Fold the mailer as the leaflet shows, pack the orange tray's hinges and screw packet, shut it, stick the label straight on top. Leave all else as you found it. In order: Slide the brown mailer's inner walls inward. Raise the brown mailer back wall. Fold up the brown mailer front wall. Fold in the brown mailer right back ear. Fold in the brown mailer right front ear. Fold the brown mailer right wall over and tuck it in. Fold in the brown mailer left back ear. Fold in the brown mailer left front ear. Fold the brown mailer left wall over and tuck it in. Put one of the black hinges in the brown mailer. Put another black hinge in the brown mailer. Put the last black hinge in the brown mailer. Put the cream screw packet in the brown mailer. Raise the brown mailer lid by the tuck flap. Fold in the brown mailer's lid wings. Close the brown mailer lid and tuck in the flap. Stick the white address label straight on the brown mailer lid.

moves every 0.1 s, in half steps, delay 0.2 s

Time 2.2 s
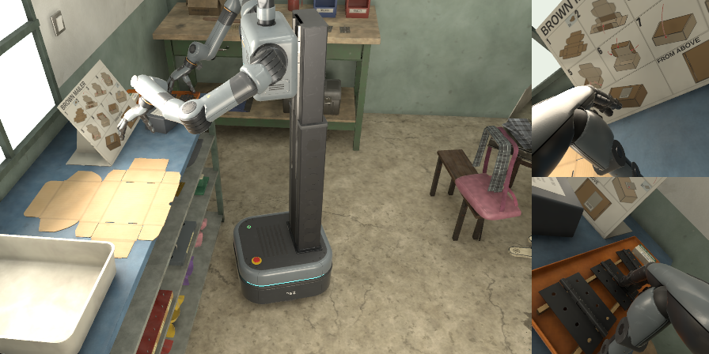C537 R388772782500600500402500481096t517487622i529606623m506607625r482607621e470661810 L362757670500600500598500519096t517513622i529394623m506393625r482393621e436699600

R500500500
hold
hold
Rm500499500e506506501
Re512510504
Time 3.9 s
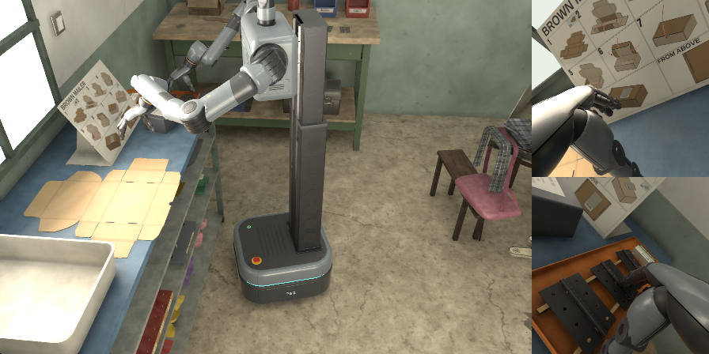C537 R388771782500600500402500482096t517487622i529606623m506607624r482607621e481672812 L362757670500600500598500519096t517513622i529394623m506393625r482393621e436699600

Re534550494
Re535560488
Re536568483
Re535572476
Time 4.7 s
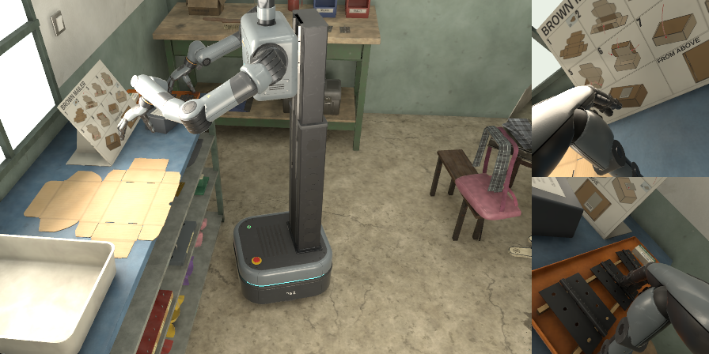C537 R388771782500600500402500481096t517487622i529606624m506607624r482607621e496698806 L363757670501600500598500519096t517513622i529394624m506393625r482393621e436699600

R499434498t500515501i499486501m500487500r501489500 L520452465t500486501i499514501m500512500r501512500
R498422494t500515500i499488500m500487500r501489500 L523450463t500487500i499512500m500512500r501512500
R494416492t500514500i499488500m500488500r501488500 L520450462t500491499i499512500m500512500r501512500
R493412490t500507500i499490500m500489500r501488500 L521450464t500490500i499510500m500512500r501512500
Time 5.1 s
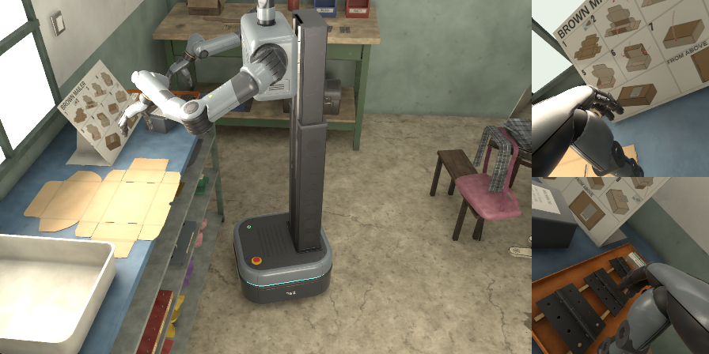C537 R388758782500600500402500481072t517503623i528590625m506592624r483593621e499700805 L366748663500600500598500519073t517498624i528410625m506407625r483407621e439695592

R493410490t500505500i500495500m500495500r500495500 L521450464i500504500m500502500r501507500
R494410492t500503500i500500499m500501500r500496500 L520452465t500499500m500501500r500501500
R496436493t500508500i500498500m500501500e489498502 L515468475t500499500i500501500m500501500r500501500
R498474497t500499500i500499500 L507486488t500490499i499507499m500505499
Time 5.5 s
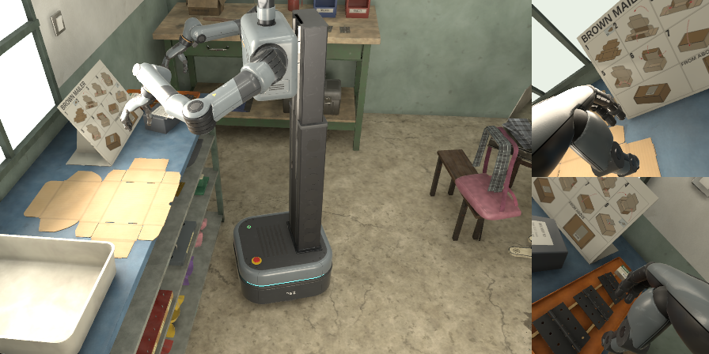C537 R386739780500600500402500481055t517511623i527582625m506583624r484583621e498694807 L371737655500600500598500519056t517489624i527417625m506415625r484418621e443689583

Rt500503500i500496500m500497500 Lt500498500i500502500m500503500
Rt500498500i500499500
Lt500503500
Ri500501500
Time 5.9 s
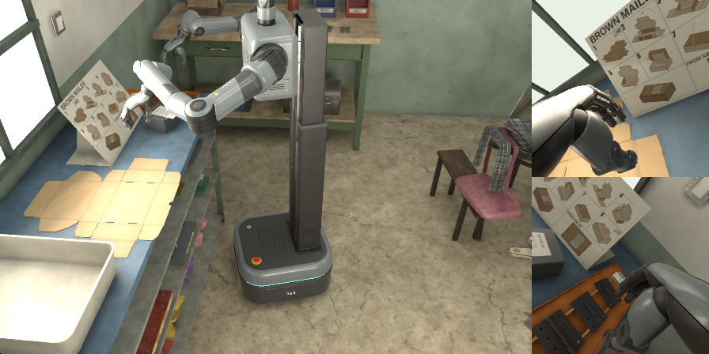C537 R386735779500600500402500481050t517514623i527580624m506582624r484581621e497695807 L372735654500600500598500519050t517486624i527420625m506419624r484419621e444688582

hold
R498500497 L500500500
R493504493e491516497
R487506487497500499500e484528494
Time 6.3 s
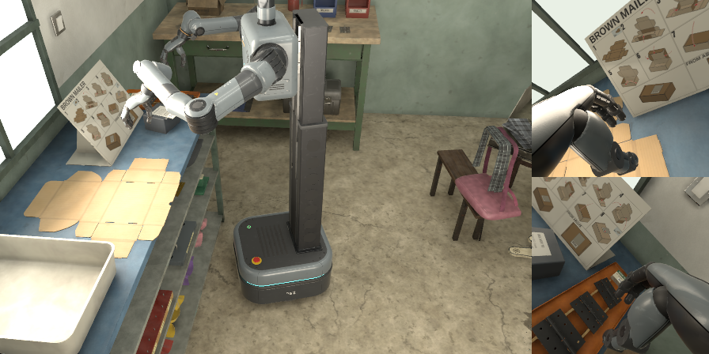C537 R386735779500600500402500481051t517513623i527580624m506581624r484581621e496695807 L372735654501600500598500519051t517487623i527420625m506419625r484419621e444688582

R481508479e474536491
R474510469496500501500e467544486
R469510458494498499500e456552481
R463508445494494499500e444554478
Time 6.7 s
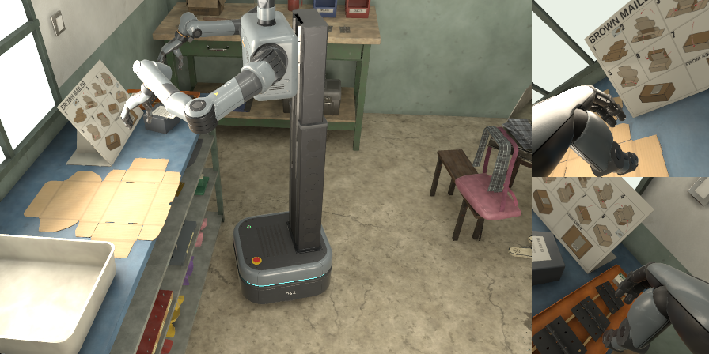C537 R382737774500600498402500481051t517513623i527580624m506581624r484581621e491703805 L372735654501600500598500519051t517487623i527420625m506419625r484419621e444688582

R457506433494492499500e433554473
R454502422497492499500e426552466
R453494413498490501500e420546460 L500500500
R455486405500486500500e415540456
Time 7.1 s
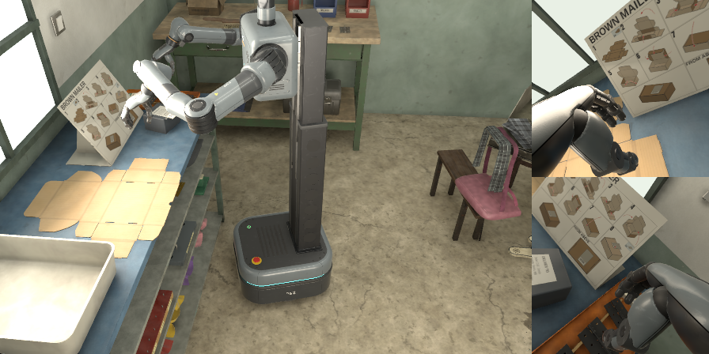C537 R374739762502600494403501477051t517513623i527580624m506581624r484581621e481712801 L372735654501600500598500519051t517487623i527420625m506419625r484419621e444689582

R460480402500484500500e414530455
R464474404502486503500e419520456
R470472409505486504500e425514457
R478470418505486504500e433508458
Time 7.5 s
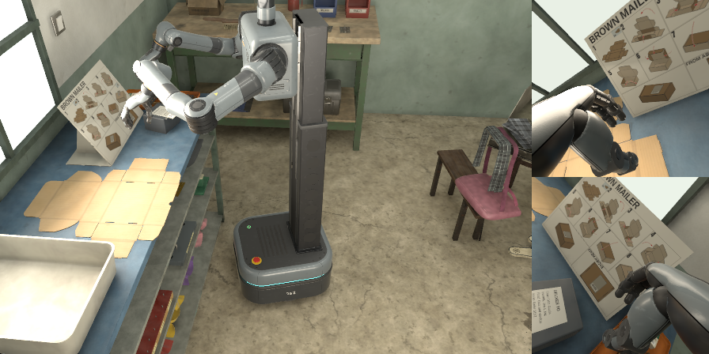C537 R363735739502600495406501466051t517513623i527580624m506581624r484581621e458721789 L372735654501600500598500519051t517487623i527420625m506419625r484419621e444688582

R484472431504488502500e446502464
R488476447504492502500e459498472
R493484464502494503500e473498482
R498492482e487500492
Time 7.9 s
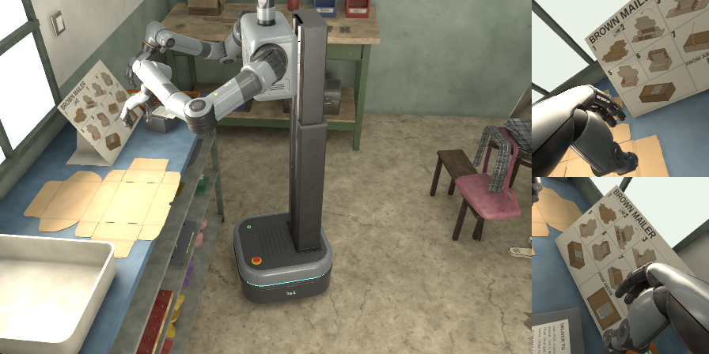C537 R360729725501600499409501458051t517513623i527580624m506581624r484581621e447722783 L372735654501600500598500519051t517487623i527420625m506419625r484419621e444688582

hold
hold
hold
R500500500 L501500502
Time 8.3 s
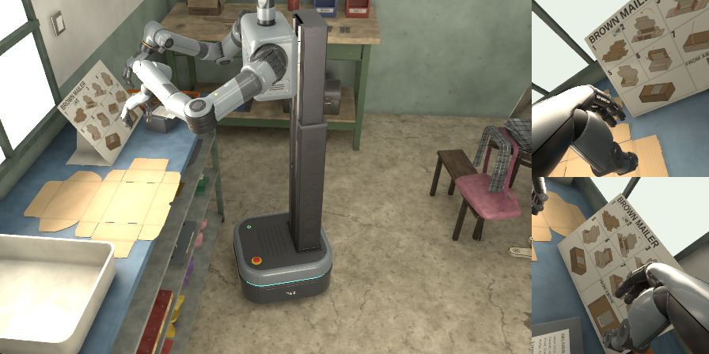C537 R359728721500600500410500456051t517513623i527580624m506581624r484581621e443722780 L372735654501600500598499519051t517487623i527420625m506419625r484419621e444689582

L504504507504502499500
L508508516509504496500
L513510523515504494500
L520510533520506494500e508508494
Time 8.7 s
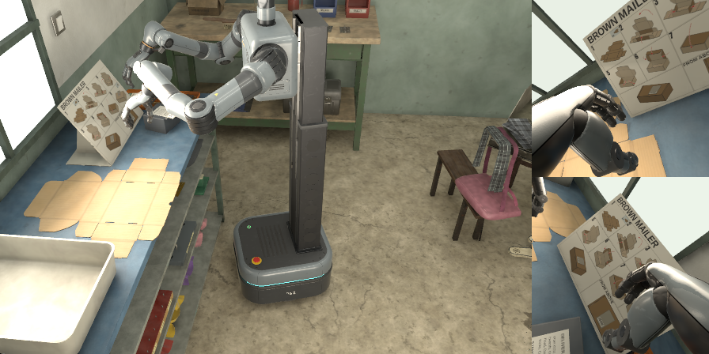C537 R359728721500600500410500456051t517513623i527580624m506581624r484581621e444722780 L373736656502600503598498517051t517487623i527420625m506419625r484419621e444690582

L524512542526508492500e508506494
L529512550534506489500e510510493
L535508556539506486500e513514494
L538500563545506484500e514516493
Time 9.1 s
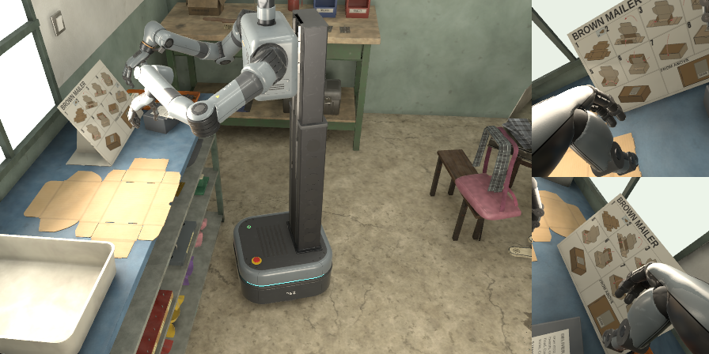C537 R359728721500600500410500456051t517513623i527580624m506581624r484581621e444722780 L377739664508598519599490512051t517487623i527420625m506419625r484419621e445691581

L540490567552502484500e518516490
L542480568558500482500e519518489
L538468566563496479500e522520490
L529454560566490477500e524522489
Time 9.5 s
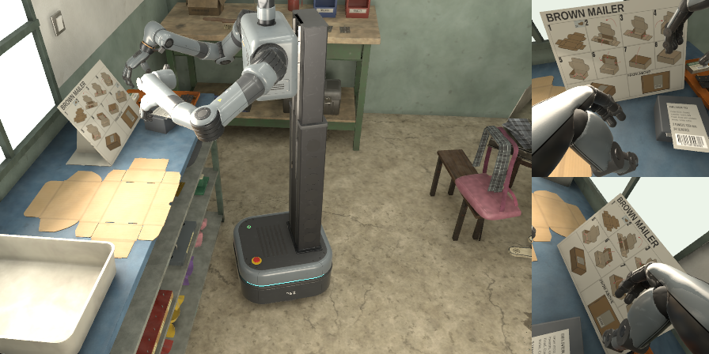C537 R359728721500600500410500456051t517513623i527580624m506581624r484581621e444722780 L386737679519584552597476503051t517487623i527420625m506419625r484419621e448694580

L518442551572484475500e527522489
L504432538576476473500e528522488
L488424518578468469500e531524489
L469424497580460465500e533526488
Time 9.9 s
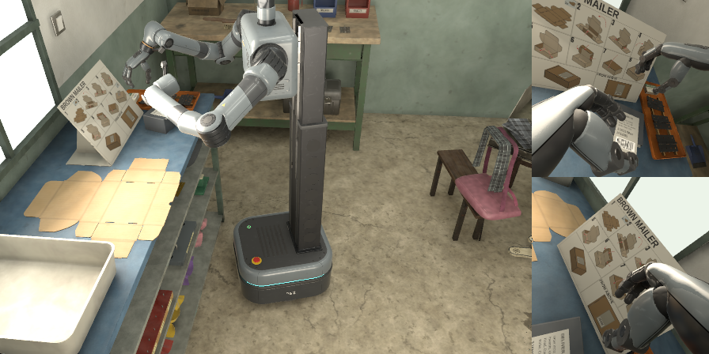C537 R359728721500600500410500456051t517513623i527580624m506581624r484581621e444722780 L391722694522536591590457495051t517487623i527420625m506419625r484419621e454699577

L448428473585450454500e532524490
L434442460590446434500e526528499
L434464460591450417500e517530508
L441484463589458411500
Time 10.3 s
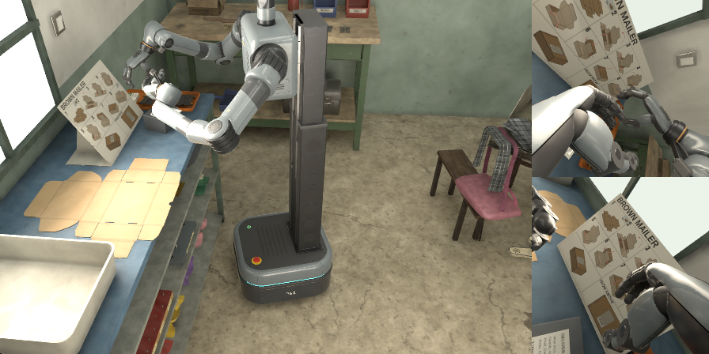C537 R359728721500600500410500456051t517513623i527580624m506581624r484581621e444722780 L380705690488472595572432489051t517487623i527420625m506419625r484419621e460704575

L445500462589462411500
L451520460589464411500e505524514
L455536458590464412500e505524514
L462552458590464412500e505522514
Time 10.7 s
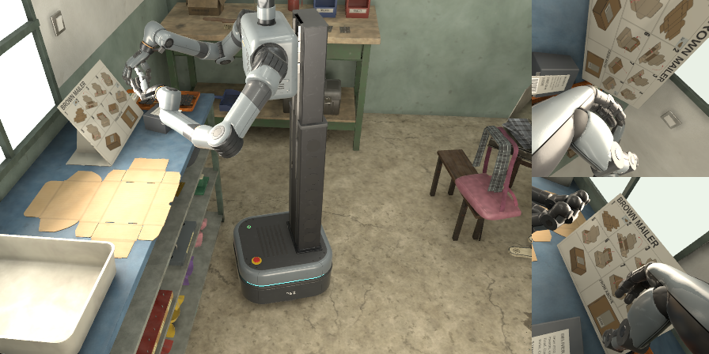C537 R359728721500600500410500456051t517513623i527580624m506581624r484581621e444722780 L365704680434447553525418449051t517487623i527420625m506419625r484419621e462710578

L471568461590462412500e505522514
L482580466589460413500e505520514
L494588473588460416500e505520514
L505592479585458418500e506520513
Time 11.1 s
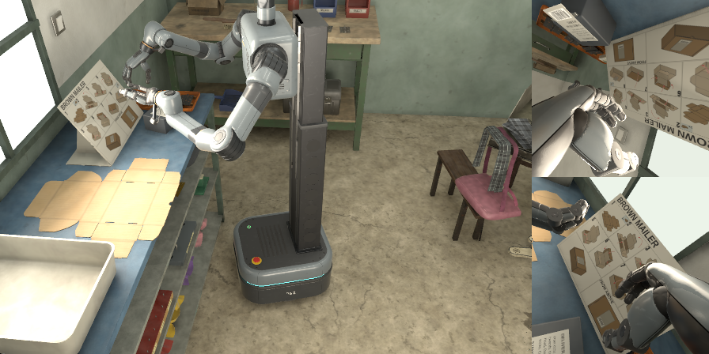C537 R359728721500600500410500456051t517513623i527580624m506581624r484581621e444722780 L358717670402479507504453412051t517487623i527420625m506419625r484419621e463714580

L513592484583454422500e505520514
L510574469582442425500e509520513
L491524426574432438500e516518509
L478474389556432457500e519516504
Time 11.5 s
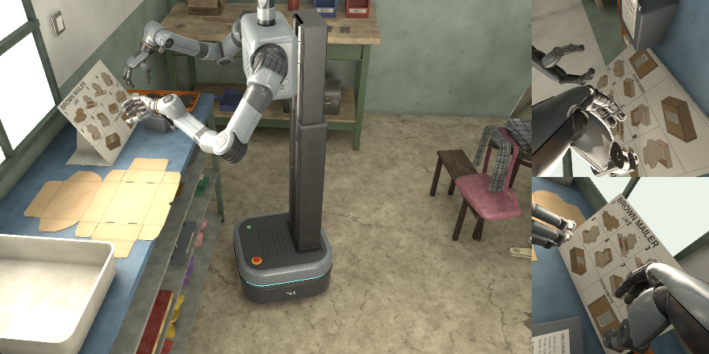C537 R359728721500600500410500456051t517513623i527580624m506581624r484581621e444722780 L359740664413544480527509404051t517487623i527420625m506419625r484419621e464718583

L485458378539440469500e522514500
L499460380533448470500e522512500
L512466390531454471500e521512503
L523472402530458473500e520512501
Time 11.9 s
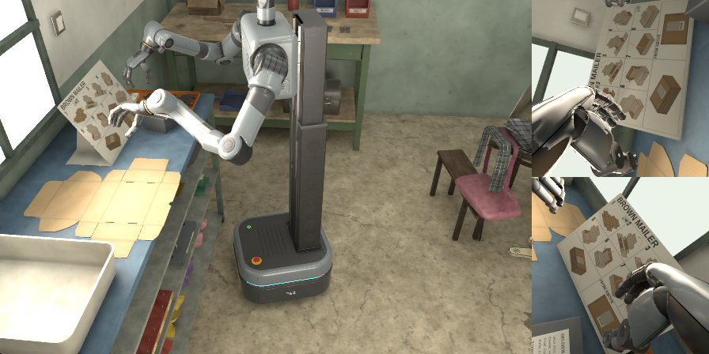C537 R359728721500600500410500456051t517513623i527580624m506581624r484581621e444722780 L358736638450582471577526441051t517487623i527419625m506419625r484419621e470723584

L530476412526464475500e517510500
L535480423524470474500e517508500
L539484433522474475500e517506500
L540484441520478479500e516506499
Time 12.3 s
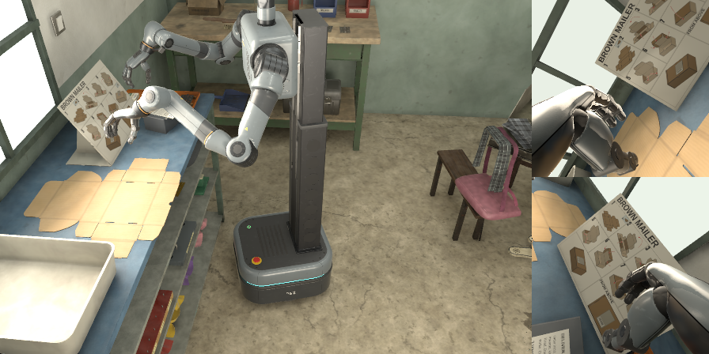C537 R359728721500600500410500456051t517513623i527580624m506581624r484581621e444722780 L364732621473594479592520467051t517487623i527419625m506419625r484419621e473725584

L538486450516482482500e513506498
L536488456513484484500e512506499
L534488465513488487500e512504499
L530490473511492488500e509502499
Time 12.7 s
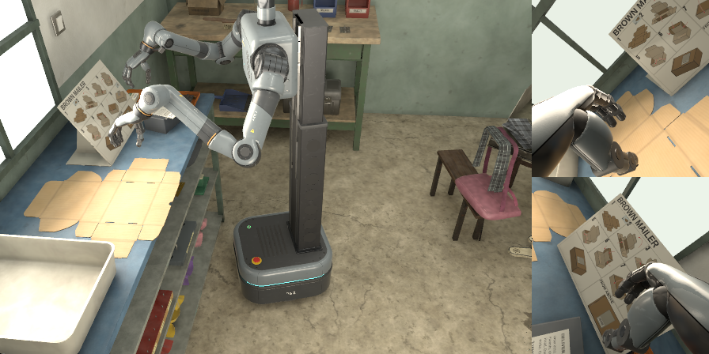C537 R359728721500600500410500456051t517513623i527580624m506581624r484581621e444722780 L375730608492599492599507486051t517487623i527419625m506419625r484419621e478726584

L524492479508492490500e506502498
L519494485505494494500e504502499
L510496490504498495500
L504498495
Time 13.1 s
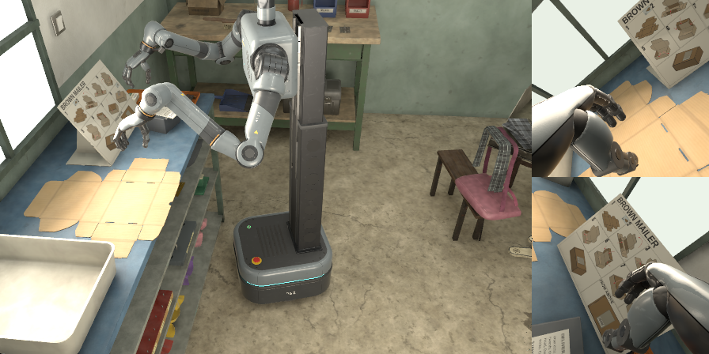C537 R359728721500600500410500456051t517513623i527580624m506581624r484581621e444722780 L380728604499600499600501492051t517487623i527419625m506419625r484419621e479727584

hold
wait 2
B500500503
B500500509
B500500518
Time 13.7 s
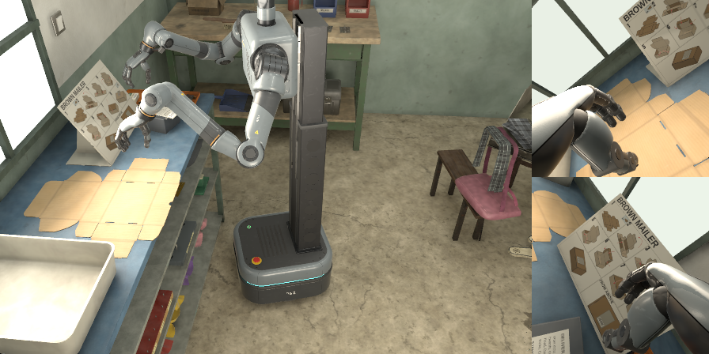C537 R359728721500600500410500456051t517513623i527580624m506581624r484581621e444722780 L381728603500600500600500492051t517487623i527419625m506419625r484419621e480727584

B500500526
R501500497 L502500496 B500500533
B500500539
R501500497 B500500545
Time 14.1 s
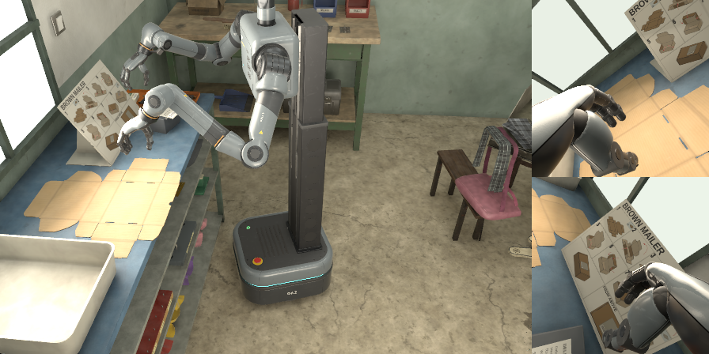C537 R357728713500600500413500451051t517513623i527580624m506581624r484581621e437722775 L387728596500600500600500498051t517487623i527419625m506419625r484419621e487727582

B500500550
L502500499500498500500 B500500556
B500500561
R501498497 B500500566
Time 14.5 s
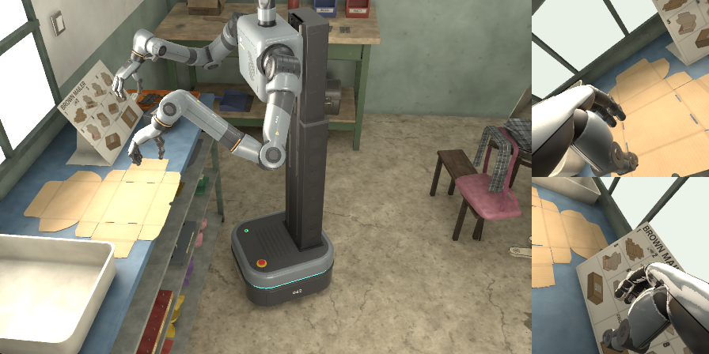C537 R355728694500600500419500441051t517513623i527580624m506581624r484581621e428722767 L399728582500600500599500510051t517487623i527419625m506419625r484419621e499727581

L502500499 B500500570
B500500575
B500500578
B500500580
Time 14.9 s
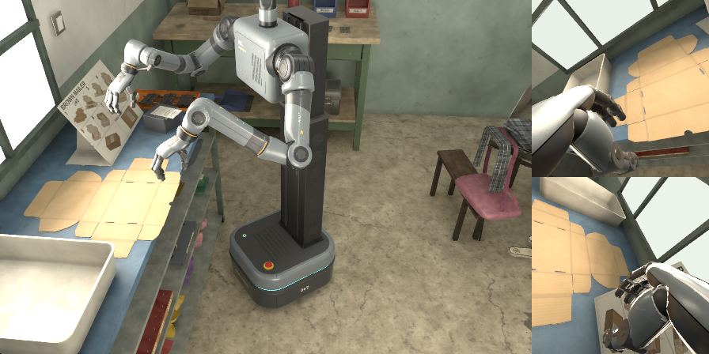C537 R358728659500600500435500424051t517513623i527580624m506581624r484581621e410722744 L426728560500600500594500533051t517487623i527419625m506419625r484419621e526727582

B500500582
B500500583
B500500584
B500500583
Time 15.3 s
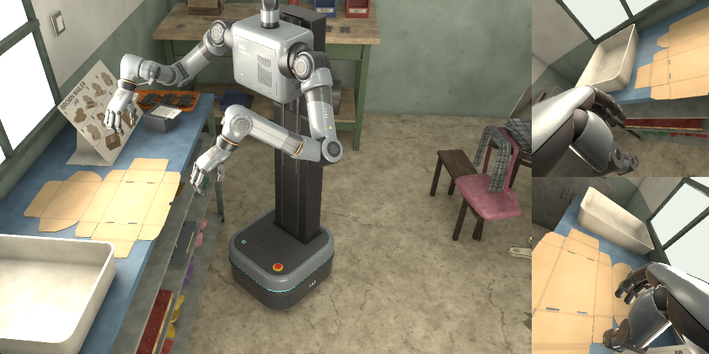C537 R367728628500600500452500412051t517513623i527580624m506581624r484581621e401722725 L455728546500600500585500553051t517487623i527419625m506419625r484419621e546727588

B500500583
B500500581
B500500579
B500500576
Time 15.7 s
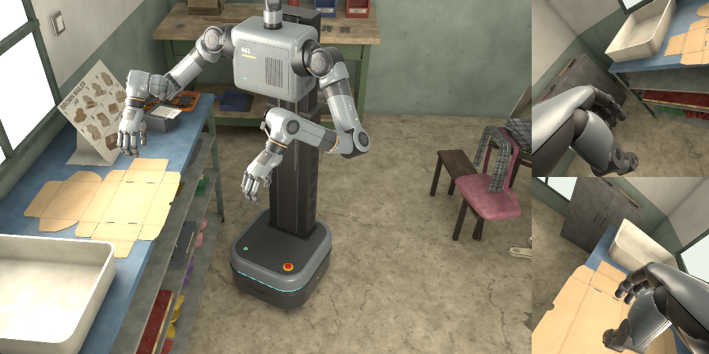C537 R387728594500600500476500403051t517513623i527580624m506581624r484581621e395722697 L492728537500600500569500572051t517487623i527419625m506419625r484419621e570727600

B500500573
B500500569
B500500564
B500500559
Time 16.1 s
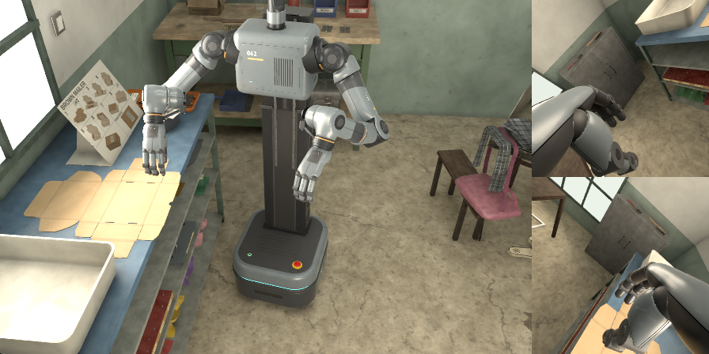C537 R415728566500600500502500400051t517513623i527580624m506581624r484581621e397722665 L532728538500600500548500588051t517487623i527419625m506419625r484419621e592727622

B500500554
R498500501 B500500548
B500500541
R498500501 L497500499 B500500534
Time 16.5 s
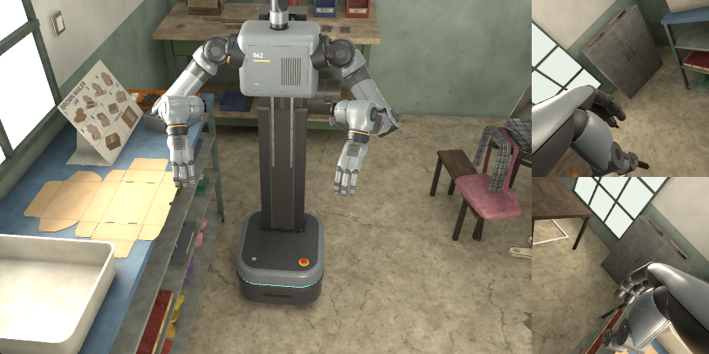C537 R438728552500600500520500402051t517513623i527580624m506581624r484581621e402722647 L558728545500600500531500595051t517487623i527420625m506419625r484419621e602727637

B500500528
R498500501 B500500521
R498500501 B500500514
R497500502 L497498499
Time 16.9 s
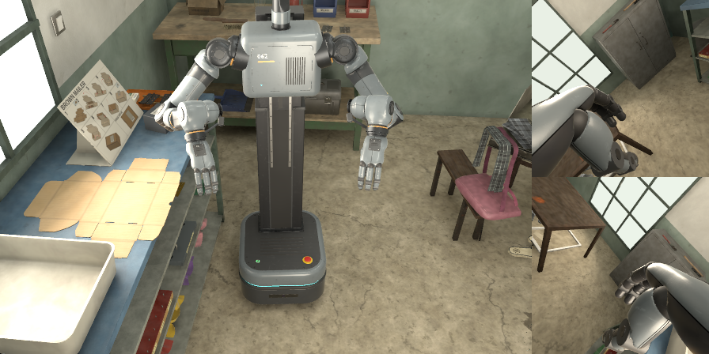C537 R452728546500600500529500404051t517513623i527580624m506581624r484581621e406722638 L572728551500600500522500598051t517487623i527419625m506419625r484419621e606727646

B503500501
B510500499
B519500499
L501504494500502500500 B528500500
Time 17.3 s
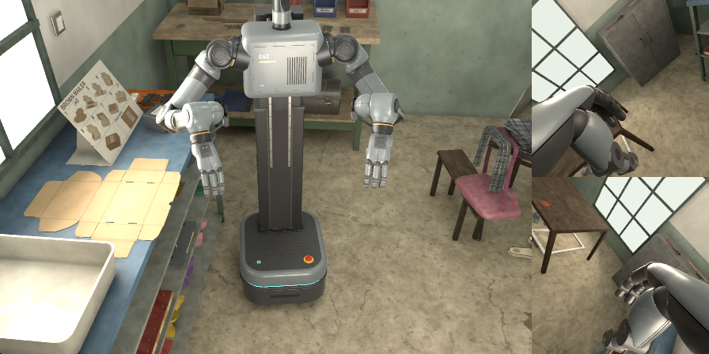C537 R454727545500600500531500405051t517513623i527580624m506581624r484581621e407722635 L574727551500600500520500598051t517487623i527420625m506419625r484419621e606727645

R502504492 B536500500
B544500500
B551500500
B556500500
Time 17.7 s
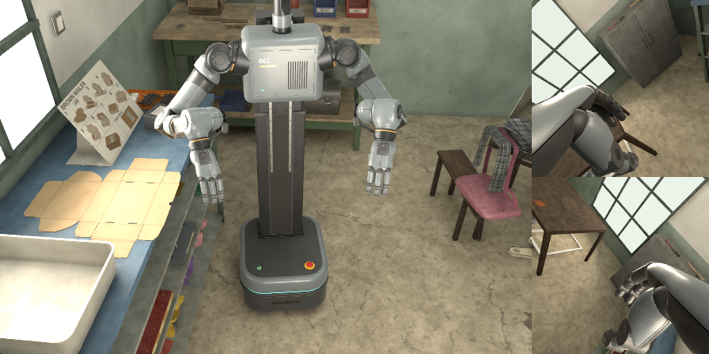C537 R455728533500600500531500405051t517513623i527580624m506581624r484581621e407722625 L574727540500600500521500598051t517487623i527420625m506419625r484419621e607727635

B561500500
B565500500
B567500500
B569500500
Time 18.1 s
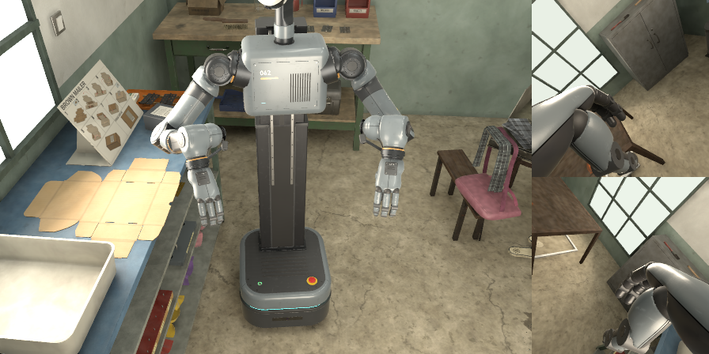C537 R456728505500600500531500405051t517513623i527580624m506581624r484581621e409722593 L576727512500600500521500598051t517487623i527419625m506419625r484419621e608727603

B569500500
B567500500
B564500500
B561500500
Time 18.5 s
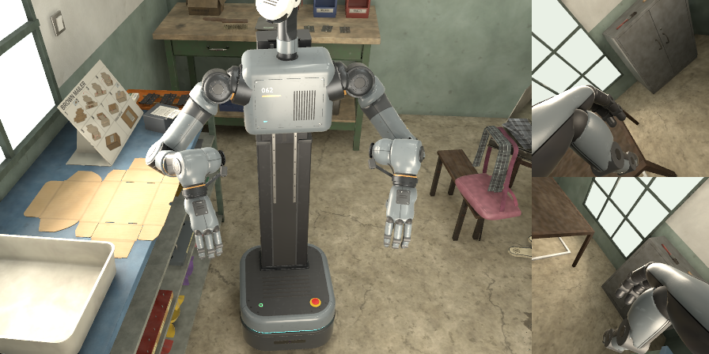C537 R458728478500600500531500405051t517513623i527580624m506581624r484581621e410722570 L577728485500600500521500598051t517487623i527419625m506419625r484419621e610727580

B556500500
B550500500
B544500500
B536500500
